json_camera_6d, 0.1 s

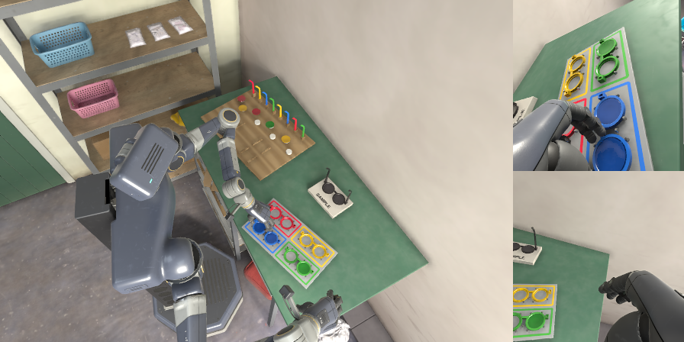R 161 372 913, -10 19 98, 95 -28 15, 96, tips 15 -12 123, 21 106 124, 4 106 125, -13 107 122, -28 104 102. L 13 225 1342, 0 55 83, -92 -33 22, 48, tips 15 -16 124, 24 -79 126, 6 -79 125, -10 -40 66, -21 -39 59. Base. Camera 1274, 0 -55 -83
{"right": {"position": [0.161, 0.372, 0.913], "rotation": [-0.304, -0.940, 0.157, 0.948, -0.282, 0.149], "gripper": 0.096, "thumb": [0.015, -0.012, 0.123], "index": [0.021, 0.106, 0.124], "middle": [0.004, 0.106, 0.125], "ring": [-0.013, 0.107, 0.122], "little": [-0.028, 0.104, 0.102]}, "left": {"position": [0.013, 0.225, 1.342], "rotation": [-0.392, 0.766, -0.510, -0.920, -0.326, 0.217], "gripper": 0.048, "thumb": [0.015, -0.016, 0.124], "index": [0.024, -0.079, 0.126], "middle": [0.006, -0.079, 0.125], "ring": [-0.010, -0.040, 0.066], "little": [-0.021, -0.039, 0.059]}, "base": [0.000, 0.000, 0.000]}

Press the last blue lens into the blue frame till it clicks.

{"right": {"position": [0.161, 0.372, 0.913], "rotation": [-0.304, -0.939, 0.158, 0.948, -0.282, 0.149], "gripper": 0.096, "thumb": [0.015, -0.012, 0.123], "index": [0.021, 0.106, 0.124], "middle": [0.004, 0.106, 0.125], "ring": [-0.013, 0.107, 0.122], "little": [-0.028, 0.104, 0.102]}, "left": {"position": [0.013, 0.225, 1.340], "rotation": [-0.392, 0.766, -0.510, -0.920, -0.326, 0.217], "gripper": 0.027, "thumb": [0.015, -0.027, 0.124], "index": [0.024, -0.066, 0.126], "middle": [0.006, -0.067, 0.125], "ring": [-0.010, -0.040, 0.066], "little": [-0.021, -0.038, 0.060]}, "base": [0.000, 0.000, 0.000]}
